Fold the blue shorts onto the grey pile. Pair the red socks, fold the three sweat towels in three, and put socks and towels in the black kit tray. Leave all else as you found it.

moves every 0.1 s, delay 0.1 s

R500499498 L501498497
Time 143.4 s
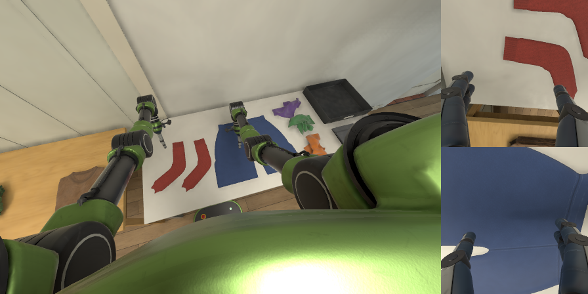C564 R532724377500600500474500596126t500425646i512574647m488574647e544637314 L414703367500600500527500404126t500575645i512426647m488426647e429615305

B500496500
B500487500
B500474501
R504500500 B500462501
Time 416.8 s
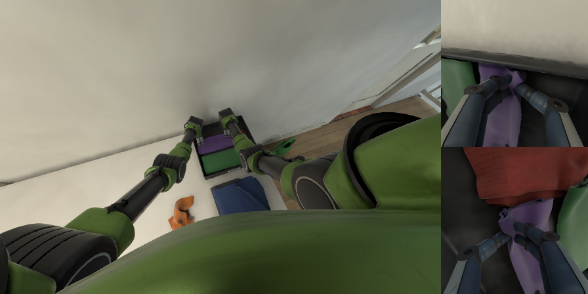C564 R515729385509596474512473404003t500486643i512507647m488506647e539642305 L469729370509596474469527591003t500510643i512488647m488491647e457633291

R499499502t500482503i500520500m500520500 L499499502t500521503i500482500m500478500
R499499502t500486502i500519500m500519500 L499499503t500516501i500485500
R498499503501500501500t500495500i500511500m500510500 L498498502501500500500t500506500i500494500m500492500
R498498504502500501500i500504500m500504500 L498498503502500501500
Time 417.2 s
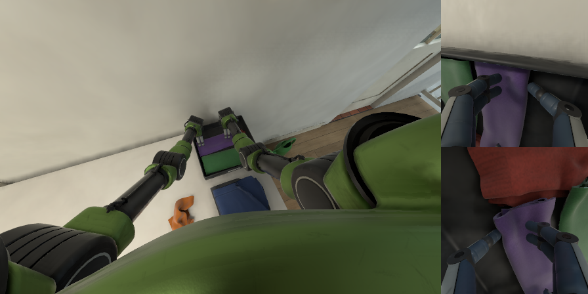C564 R515729386509596474512473404043t500468646i512528647m488528646e538641306 L469729371509596474469528591044t500531646i512470647m488470647e458631293

R498497504502500501500t500501500 L498497503503500501500t500499500
R498497504503500501500 L498497503503500501500
R498497504503500501500 L498496503503500501500
R498497504503500501500 L498496504503500501500
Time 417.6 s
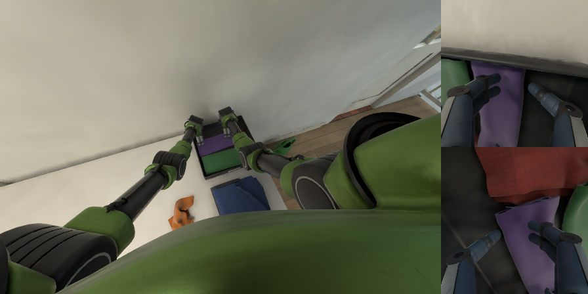C564 R514729388508597477512476404044t500469646i512530647m488530646e538641307 L468729373508597477469524592045t500531646i512470647m488470647e458631293

R498495504503500501500 L498496504503500501500
R498494504503500501500 L498495503503500501500
R498493502503500501500 L498493502503500501500
R499492501 L499491501
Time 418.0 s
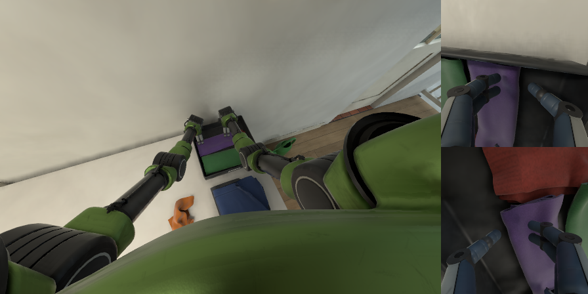C564 R514728390507598480512479403044t500469646i512530647m488530646e538641306 L467728374506598480469521593044t500531646i512470647m488470647e458632292

R499493500 L499492500502500500500
R500496499501500500500
R500498499
hold
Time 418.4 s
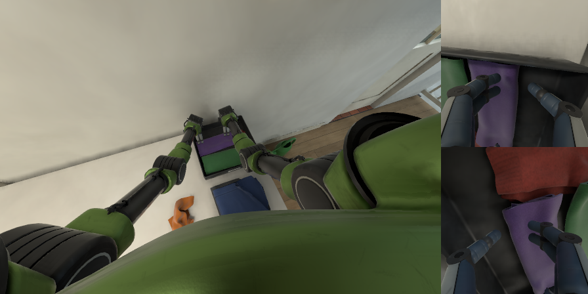C564 R513726391506598482512481403044t500469646i512530647m488530646e539642305 L467726375506598482469519593044t500531646i512470647m488470647e457634289

hold
L500499499
hold
hold
R500498498
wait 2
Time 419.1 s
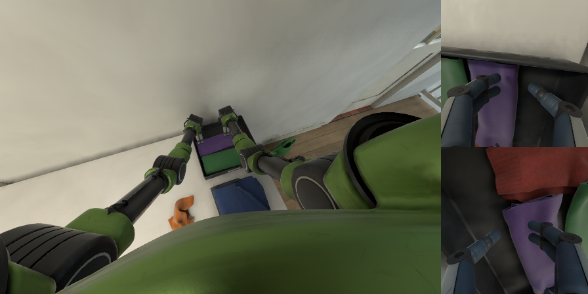C564 R513726391506598482512481403044t500469646i512530647m488530646e539642305 L467726375506598482469519593044t500531646i512470647m488470647e457634289

hold
R500489498502499501500t500504500i500496500m500496500 L500489498502500501500t500496500i500504500m500504500
R500478496504499501500t500505500i500495500m500490500 L500477496504500501500t500495500i500505500m500505500
R501464491506500502500t500505500i500495500m500494500 L500463490506500502500t500495500i500505500m500505500
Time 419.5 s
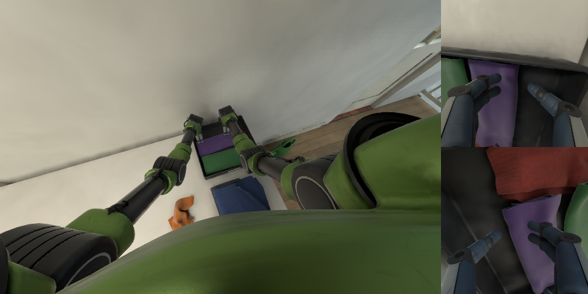C564 R513724390506598483513482402040t500471646i512528647m488528646e539643304 L467724375506598483469518593041t500529646i512471647m488471647e457634288

R500456484507501502500t500505500i500495500m500495500 L500454483506500502500i500502500m500502500
R498454475507501502500t500505500i500495500m500496500 L497453474506499503500t500492498i500506499m500506499
R495457468506502502500t500501500i500499500m500499500 L494456466506499502500t500498500i500502500m500502500
R491463463504503502500t500506498i500496499m500496499 L490463459505498502500t500501500i500501500
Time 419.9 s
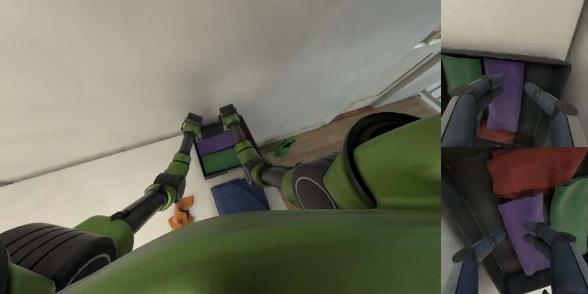C564 R513709385503600492513491401028t500477646i512522647m488521646e543649293 L467709370503600491468509594029t500523645i512477646m488477646e456644275

R489469460503504501500t500502500i500498500m500499500 L488469455504498502500t500503501
R487477457503504501500t500504499i500497499m500497499 L486478451i500499500m500499500
R487484456502505501500t500507498i500494499m500495499 L486485448502498501500
R487491456502505501500t500499501i500500501m500500501 L486492446501498501500
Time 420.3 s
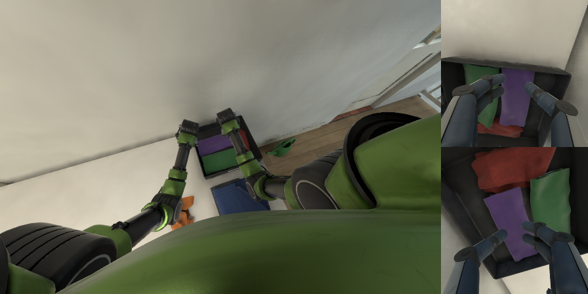C564 R509699372501600496508496400022t500481645i512520646m488519646e546653279 L463699354501600496466504594031t500525645i512476647m488476647e453651257

R488496457502505500500t500497501i500501501m500502501 L486496445501497501500
R488500457501504500500 L486499445501497501500
R488501459501504500500 L486500445
R488502460501504501500 L486501446501498501500
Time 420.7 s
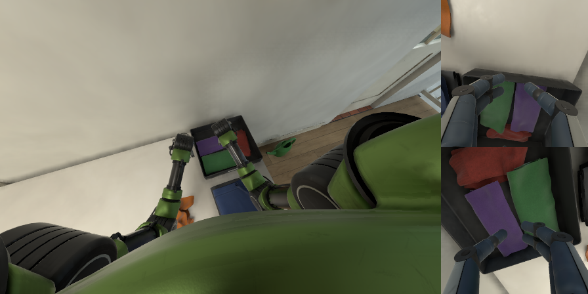C564 R505698357501600499503499400023t500479645i512519647m488520647e549655268 L458698336500600499463501593032t500525646i512476647m488476646e449655239

R488503461501505501500 L486502446501498500500
R488504462500505500500 L486503446500497500500
R489505463500505500500 L487504446500497500500
R490505467500504500500 L488504450
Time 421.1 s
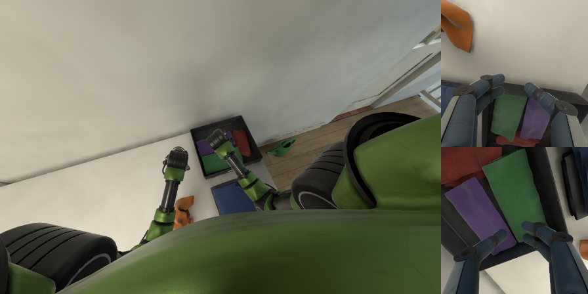C564 R501699344500600500497500400024t500479645i512520647m488520647e554656261 L453698317500600500460500592032t500525646i512476647m488476646e446655219

R491506471500503500500 L489504456500498501500
R493505478500502500500 L492503465
R495504484500502500500 L494502475
R497502491 L497501485500499500500
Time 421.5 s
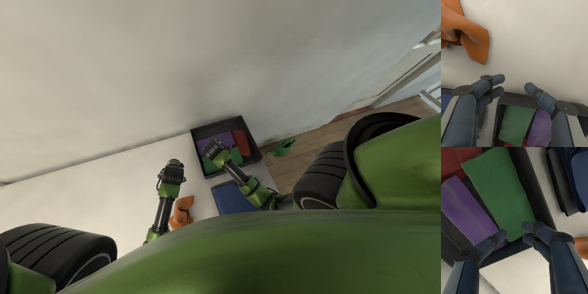C564 R498701334500600501493501400024t500479645i512520647m488520647e558655257 L449700303500600500458500591032t500525646i512476647m488476646e443651203

hold
hold
hold
hold
hold
